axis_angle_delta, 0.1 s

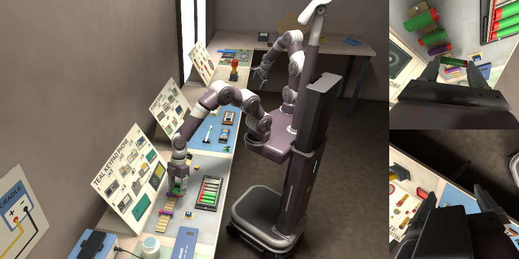R 401 -375 945, 35 -20 -91, -82 41 -40, 94. L 159 673 872, -18 30 -94, -98 -2 18, 64. Base. Camera -509 1263 1795, 57 -60 -56, -74 -67 -2

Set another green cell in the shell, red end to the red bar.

right position: 0.0 0.0 0.0
left position: -1.4 -2.0 0.6; rotation: -0.30 0.22 -0.93 25.9; gripper: 5.4
base: 0.0 0.0 0.0
